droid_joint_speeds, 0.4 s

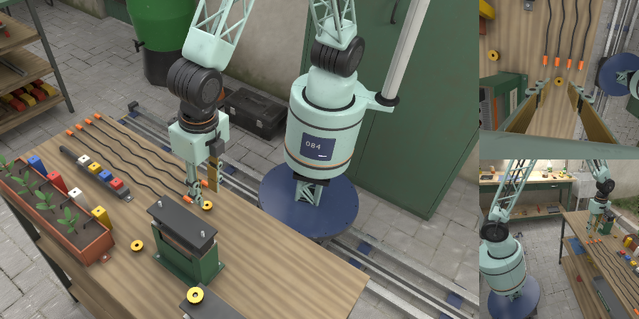R joints 22 27 114 0 39 -91, 646 -246 927, 0 0 -100, -94 35 0, 50. Torso joints 22. Base. Camera 1239 35 1695, -67 -21 -71, -30 95 0

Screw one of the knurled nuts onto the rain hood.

[0.00, 0.05, 0.03, 0.00, -0.08, 0.00, 0.72, 0.000, 0.000, 0.000, 0.000]
